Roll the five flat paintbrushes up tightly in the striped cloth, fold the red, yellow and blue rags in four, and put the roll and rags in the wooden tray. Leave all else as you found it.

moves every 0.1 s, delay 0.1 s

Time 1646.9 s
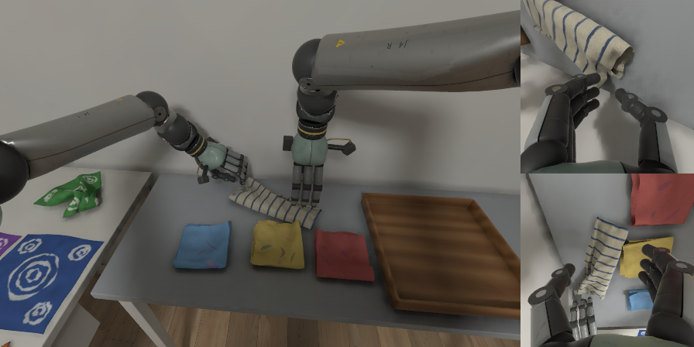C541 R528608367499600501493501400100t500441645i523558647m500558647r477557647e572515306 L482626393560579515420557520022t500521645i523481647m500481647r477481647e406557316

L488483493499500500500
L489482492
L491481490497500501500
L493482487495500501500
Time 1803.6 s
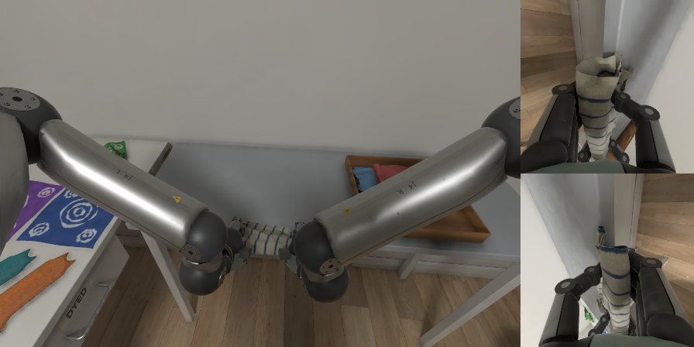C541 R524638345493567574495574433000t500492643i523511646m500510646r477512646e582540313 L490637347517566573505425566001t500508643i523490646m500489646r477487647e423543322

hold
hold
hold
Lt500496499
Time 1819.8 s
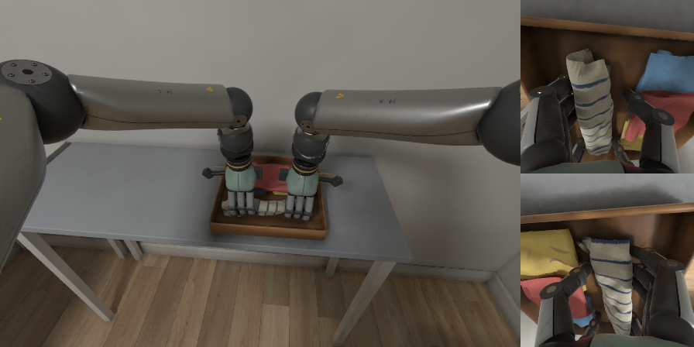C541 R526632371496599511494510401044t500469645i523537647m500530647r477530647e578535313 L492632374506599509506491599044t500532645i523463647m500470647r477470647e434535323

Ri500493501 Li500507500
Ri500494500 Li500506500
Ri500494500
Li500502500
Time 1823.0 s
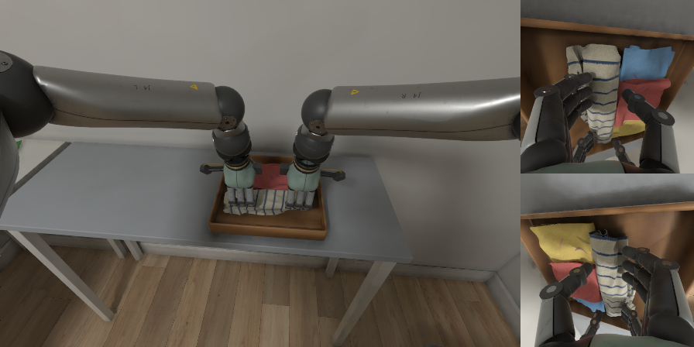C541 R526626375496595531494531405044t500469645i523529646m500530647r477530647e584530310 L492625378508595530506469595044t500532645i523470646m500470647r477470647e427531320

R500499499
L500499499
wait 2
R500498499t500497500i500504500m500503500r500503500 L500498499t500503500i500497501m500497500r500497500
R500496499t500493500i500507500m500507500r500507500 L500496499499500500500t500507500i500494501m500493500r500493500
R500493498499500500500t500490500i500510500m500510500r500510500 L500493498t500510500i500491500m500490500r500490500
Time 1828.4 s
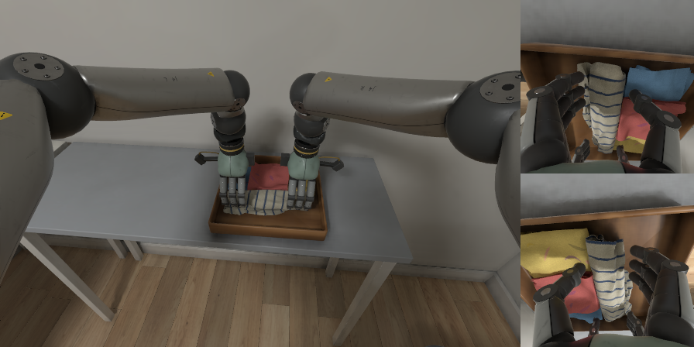C541 R527627376497600502494501400066t500457645i523541646m500541647r477541647e570534314 L486627379503600501506498600067t500543645i523458647m500458647r477459647e438533322

R501505498 L500504499
R500504498 L500504498
R500504498 L500505498
R500504499 L500505498
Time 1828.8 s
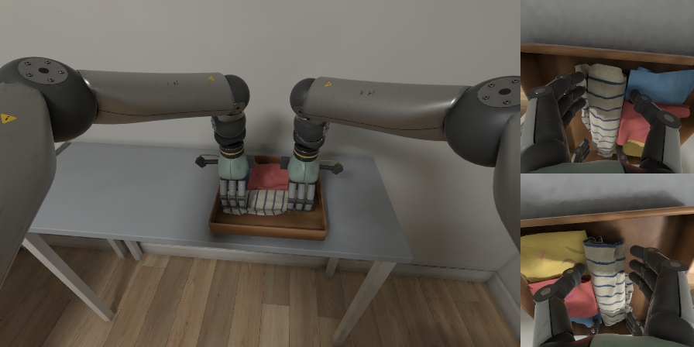C541 R527630376496600502494501400066t500457645i523541646m500541647r477541647e570536314 L486629378503600501506498600067t500543645i523458647m500458647r477459647e438534322

R501504499 L500504499
R500504499 L500503499500501499500
R500503498 L500502499
L500501499500500500500
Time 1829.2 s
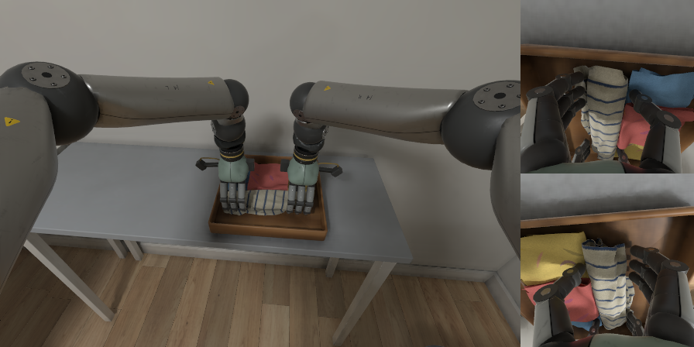C541 R527632376497600502494501400066t500457645i523541646m500541647r477541647e570537314 L486631378504600501507499600067t500543645i523458647m500458647r477459647e437535323

hold
hold
hold
R500499500t500503500i500496500m500497500r500497500 L500499500t500497500i500503500m500503500r500503500
R501499502t500505500i500495500m500495500r500495500 L500498501t500495500i500505500m500505500r500505500
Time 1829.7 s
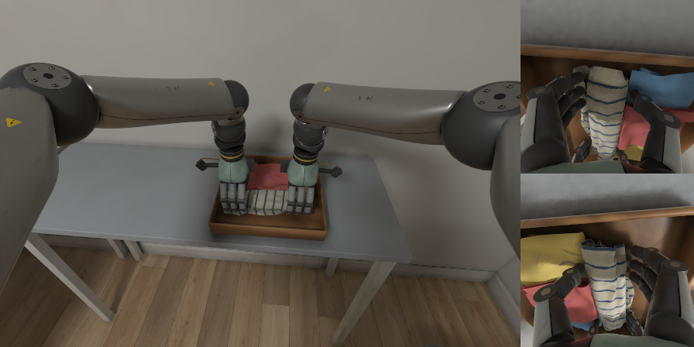C541 R527632376496600502494501400066t500457645i523541646m500541647r477541647e570537314 L486632379504600501507499600067t500543645i523458647m500458647r477459647e438536323

R501499502i500495500m500495500r500495500 L501498502r500505500
R501499502500501500500t500505500i500495500m500495500r500495500 L501499502t500495500i500505500m500505500r500505500
R500499502t500501500i500500501m500499500r500499500 L500499502t500495500i500505500m500505500r500504500
R500499501t500503500i500499500m500499500r500499500 L500499502t500497500i500501500m500502500r500501500
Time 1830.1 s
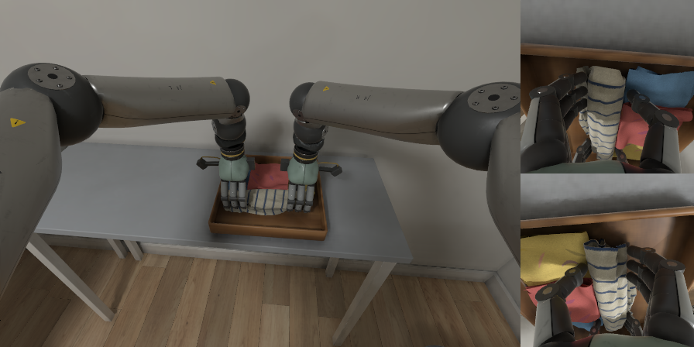C541 R527632377497600502493501400057t500462645i523536646m500536647r477536647e569538314 L486631380504600501507499600058t500539645i523463647m500463647r477464647e439536323

R500499500t500502500i500499500m500498500r500498500 Lt500497499i500501499m500502499r500502499
Rm500499500r500499500 Lt500499500i500501500r500501500
Rt500502500i500498500m500498500r500498500 Lt500497500i500502500m500502500r500502500
Rt500501500i500499500m500499500r500499500 Lt500499500r500501500
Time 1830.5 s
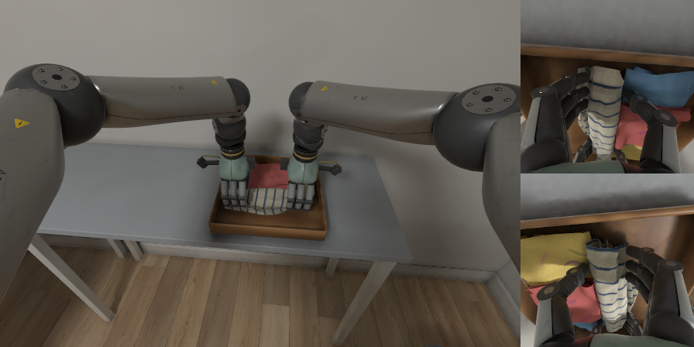C541 R527632378497600502493501400054t500464645i523535647m500535647r477535647e568538315 L486631381504600501507499600051t500535645i523466646m500466646r477466646e440536323

Rt500503500i500499500m500498500r500498500
Rt500501500i500499500
hold
Ri500499500
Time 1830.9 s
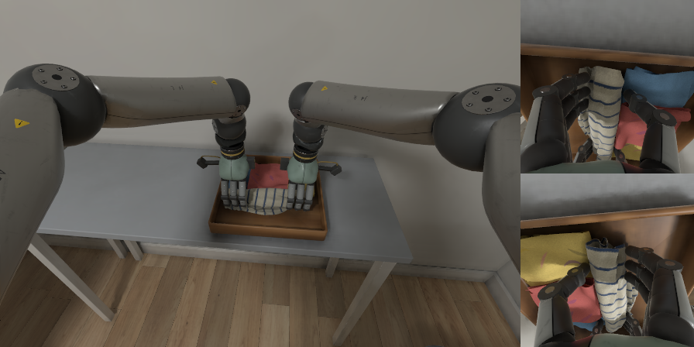C541 R527632378497600502493501400051t500465645i523534647m500534647r477534647e568538315 L486631381504600501507499600049t500534645i523467647m500467647r477467646e440536323

hold
hold
hold
hold
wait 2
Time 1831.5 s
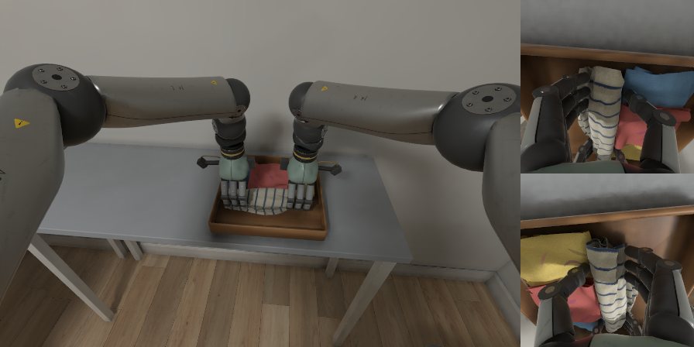C541 R527632378497600502493501400051t500465645i523533647m500534647r477533647e568538315 L486631381504600501507499600049t500534645i523467647m500467647r477467646e440536323

hold
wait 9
R501499500t500504500i500497500m500496500r500496500 L500499500t500497500i500503500m500503500r500503500
R501499501t500506500i500495500m500495500r500495500 L500499502t500495500i500505500m500505500r500505500
R500499502i500495500m500494500r500495500 L500499502i500505500m500505500
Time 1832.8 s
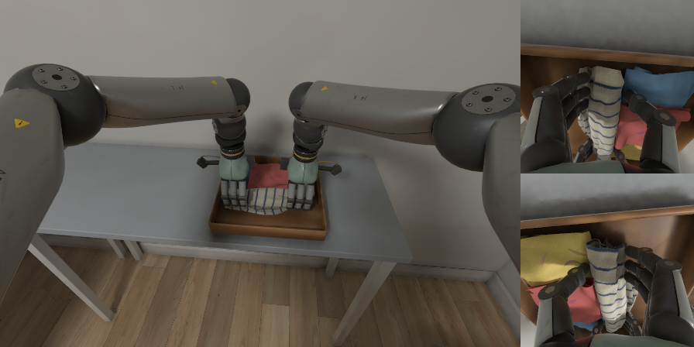C541 R527632378497600502493501400050t500466645i523533647m500533647r477533647e568538315 L486631381504600501507499600049t500534645i523468647m500467647r477467646e440536323

R501499502t500503499i500498499m500498499r500498499 L500499501i500501500m500502500r500501500
Rt500503499i500498499m500498499r500498499 L500499500t500497500i500501500m500502500r500501500
Rt500503499i500499500m500498500r500498500 Lt500499500m500501500
Rm500498500 Li500501500m500502500r500502500
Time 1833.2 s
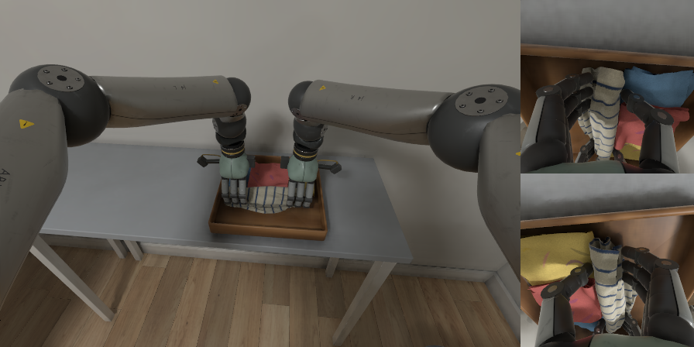C541 R527632379497600502493501400041t500471645i523529646m500529646r477529646e566538315 L486631382504600501507499600041t500530645i523471647m500471647r477471646e441536323

R500499499 Li500501500
Ri500499500
hold
Lm500502499
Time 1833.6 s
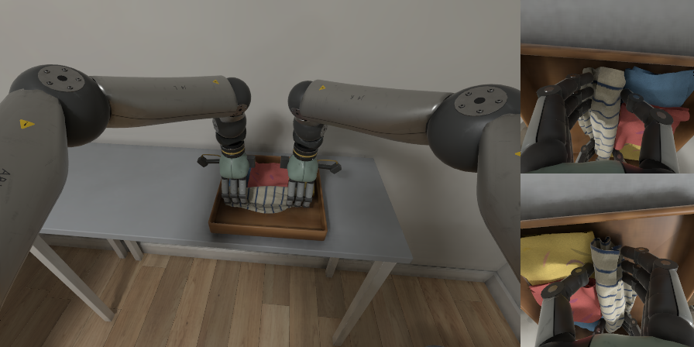C541 R527632380497600502493501400039t500472645i523528646m500528647r477528647e566538315 L486631382504600501507499600039t500529645i523472647m500472647r477472646e441536323

hold
hold
hold
hold
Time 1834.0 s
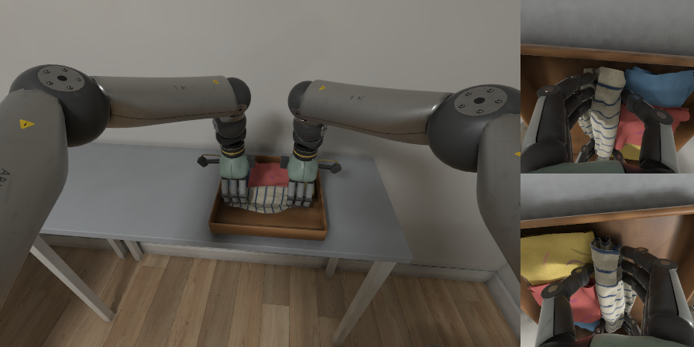C541 R527632380497600502493501400039t500472644i523528646m500528647r477528647e566538315 L486631382504600501507499600038t500529645i523472647m500473646r477472646e441536323

hold
hold
Lm500500501
hold
hold
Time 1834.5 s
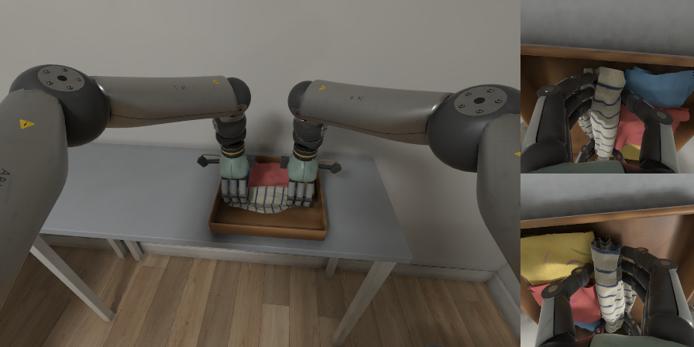C541 R527632380497600502493501400038t500472644i523528646m500528647r477528647e566538315 L486631382504600501507499600038t500529645i523472647m500473647r477472646e441536323

Rt500500501
hold
hold
Rt500501500
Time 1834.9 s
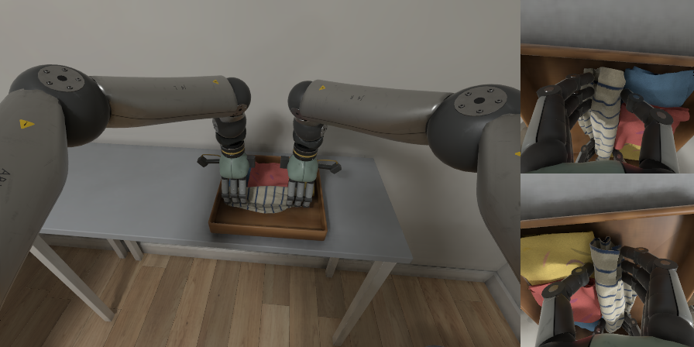C541 R527632380497600502493501400039t500472645i523528646m500528647r477528647e566538315 L486631382504600501507499600039t500529645i523472647m500473647r477472646e441536323

Rr500499500 Lm500500499
hold
hold
hold
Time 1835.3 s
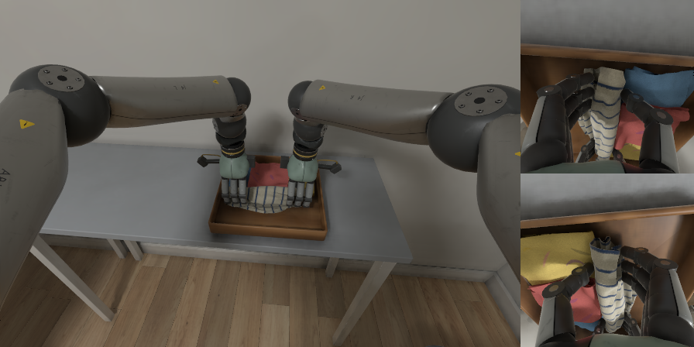C541 R527632380497600502493501400039t500472645i523528646m500528647r477528647e566538315 L486631382504600501507499600039t500529645i523472647m500473646r477472646e441536323

R500499498501500500500 L500499499501500500500t500502500i500499500m500498500r500498500
Rt500499500i500501500m500501500r500500499 L500499498
R501499497502500500500t500498500r500501500 L500499497502500500500
R501498496503500500500t500497500i500502500r500502500 L500499497503500500500i500499500
R500497495504500499500i500501500m500501500 L500498495504500500500
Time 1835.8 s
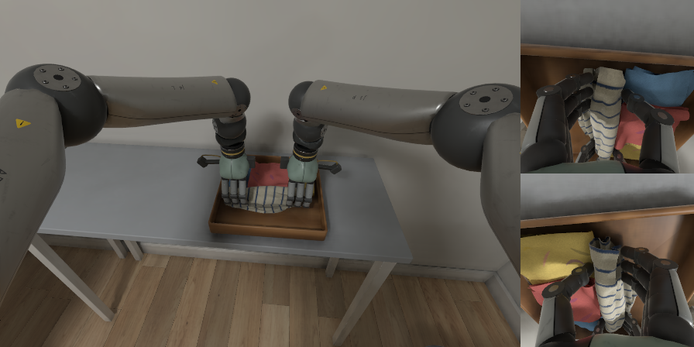C541 R527632379497600503493503400040t500471645i523528646m500528647r477528646e568538314 L486631382504600503507497600042t500531645i523471647m500471646r477471646e439536323

R500497494505499499500e508494498 L500497495505500499500
R500498494505499500500 L499497495505500499500
R500497495505500500500 L499498495505500500500
R500497496505500500500 L500498495505500500500
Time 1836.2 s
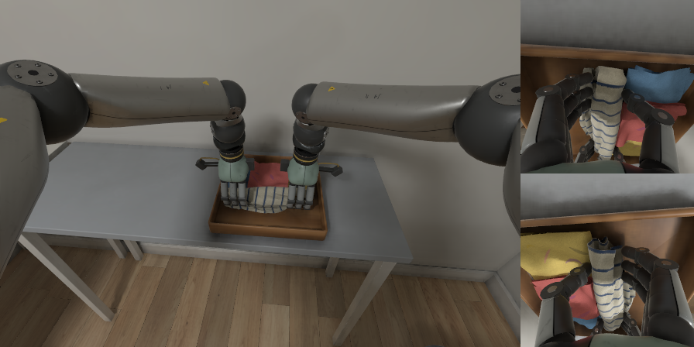C541 R527631378497599510494510401043t500469645i523529646m500529647r477529647e573535313 L486630380504599509507490599042t500531645i523471647m500471646r477471646e434535322

R500498496505500500500 L500498495505500499500
R500499495505500499500 L500498496505500499500
R500498495505500499500 L500498496505500500500
R500498496505500500500 L500498496505500500500
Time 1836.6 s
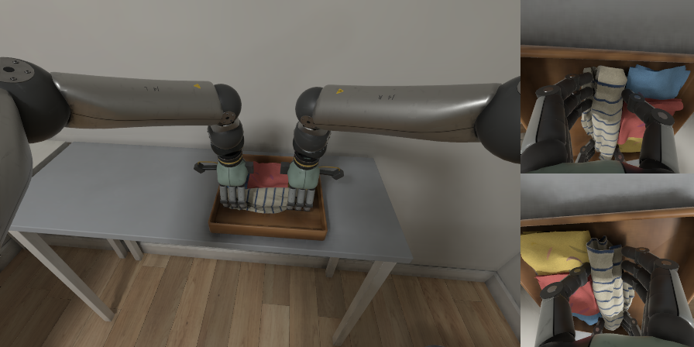C541 R527630376498598517494517402043t500469645i523529646m500529647r477529647e578534312 L486630379505598517506483598042t500531645i523471647m500471646r477471646e429534321

R500498496505500500500 L500498495504500499500
R500498495505500500500 L500498495504500499500
R499498494505500500500 L499498495505500500500
R499498494505500500500 L500498494505500500500
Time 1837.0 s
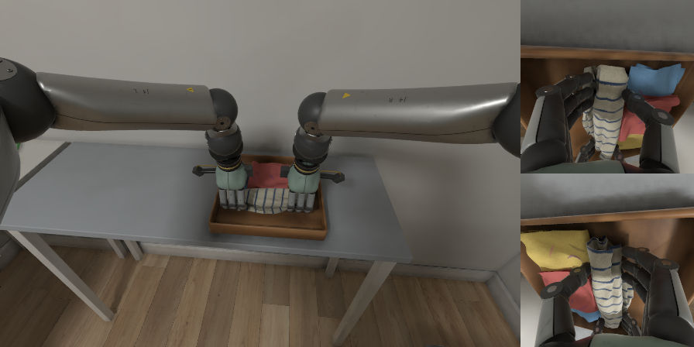C541 R527630375498597525494525403043t500469645i523529646m500529647r477529647e582533311 L486629378505597524506476597042t500531645i523471647m500471646r477471646e425533320

R500498494505500499500 L500498494505500499500
R500498495505500499500 L500499494505500499500
R500498495505500500500 L499499494505500500500
R500499495504500500500 L499499495505500500500
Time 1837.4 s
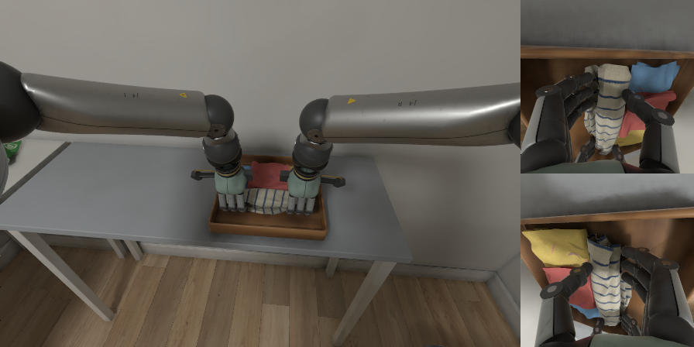C541 R527629373499595532494532405043t500469645i523529646m500529647r477529647e584532310 L486629376506595531506468595042t500531645i523471647m500471646r477471646e422533319

R500499494504500500500 L500498495504500500500
R500499494504500500500 L500498494503500499500
R500498494504500500500 L500499494504500499500
R500498495504500499500 L500499494504500500500
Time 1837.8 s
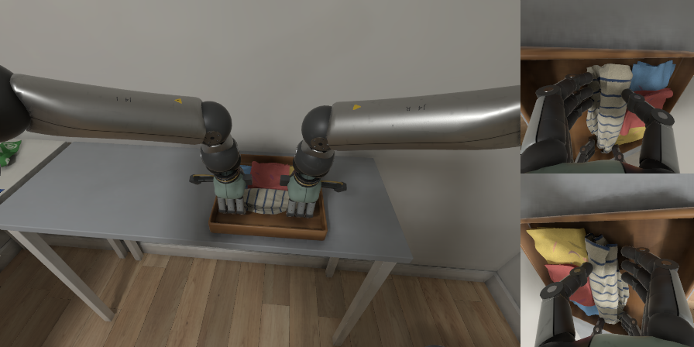C541 R527629372499593538494538408043t500469645i523529646m500529647r477529647e587531310 L486629374506593537506463593042t500531645i523471647m500471646r477471646e420532319

R500499496503500499500 L500499495503500500500
R500499496502500500500 L500499497502500500500
R500499497 L499499497501500500500
R500499498501500500500 L500499498501500500500
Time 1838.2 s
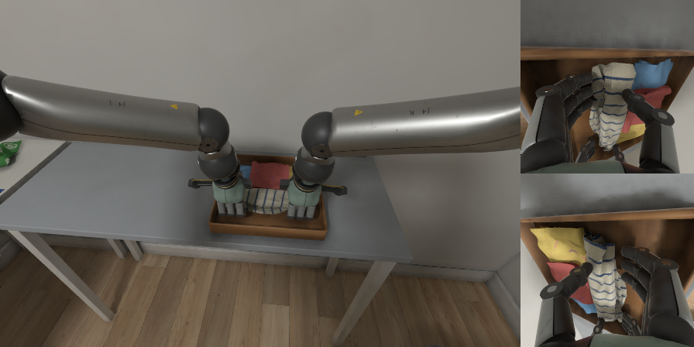C541 R527629370499591542494542409043t500469645i523529646m500529647r477529647e588531309 L486628373506591541506458591042t500531645i523471647m500471646r477471646e419532318

hold
hold
L500499499
R500497499t500497500i500504500m500504500r500504500 L500497499499500500500t500504500i500496500m500496500r500496500
R500495499500500499500 L499494499498500500500t500507500i500493500m500493500r500493500
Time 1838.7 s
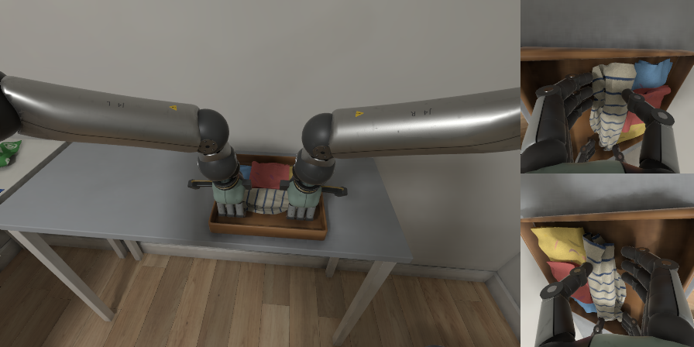C541 R527629370499590543494543410043t500469645i523529646m500529647r477529647e588531309 L486628373506590542506458590042t500531645i523471647m500471646r477471646e418532318

R499491499t500497500 L499489500497500501500t500510500i500490500m500490500r500490500e503492499
R497489499501501499500 L498486500496500501500t500512500i500489500m500489500r500489500e504489498
R494488499501501498500 L497484499493500500500t500512500i500488500m500488500r500488500e502491498
R490489500501501498500 L493483497491500500500t500512500i500488500m500488500r500488500
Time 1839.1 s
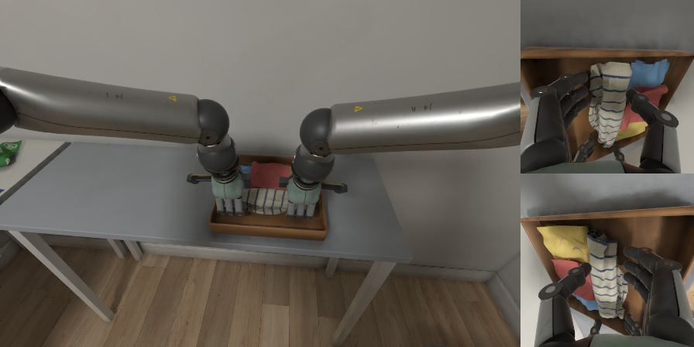C541 R526626370501590543494543410049t500466645i523533646m500533647r477533647e587529309 L485625373506592538506462592060t500540645i523461647m500461646r477461647e419529317

R485492502 L489485497490500500500t500512500i500488500m500488500r500488500
R483497503501500499500 L487488495490500500500t500513500i500488500m500488500r500489500
R483499503 L486490495490500500500r500492500
R481498504502500500500 L485490495490500500500
